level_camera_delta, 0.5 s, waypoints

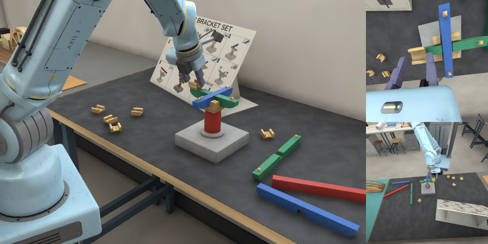R 46 349 950, 29 91 31, 74 0 -67, 42. Base. Camera 1352, 0 45 90, 100 0 0

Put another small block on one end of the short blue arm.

R562480538501477499506 B500500500
